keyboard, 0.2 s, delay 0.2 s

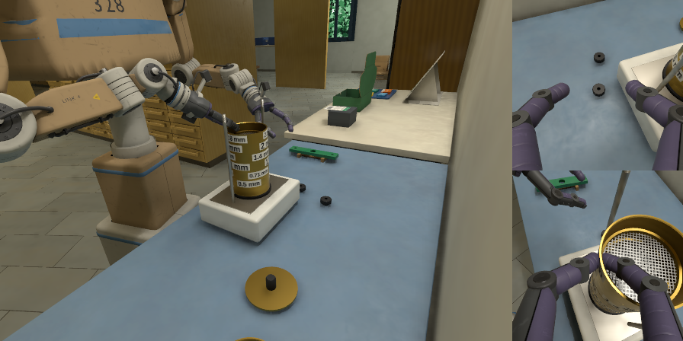R -73 218 705, 69 61 39, 54 -8 -84, 0, tips 0 -4 144, 0 8 145. L 61 279 834, 52 57 -64, -78 0 -63, 58, tips 0 37 146, 0 -37 147. Base. Camera 461, -3 44 90, 100 6 0

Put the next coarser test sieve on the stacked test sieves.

R> z5 thumb 0 -5 1 index 0 4 1
